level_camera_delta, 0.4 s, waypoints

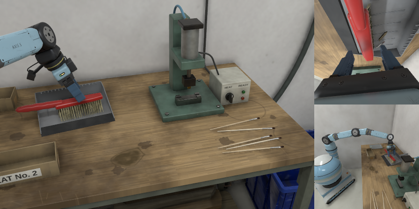R -280 554 984, 37 92 16, -40 0 92, 68. Camera 1424, -1 53 85, 100 2 0

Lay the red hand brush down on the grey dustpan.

R475417489501500500526
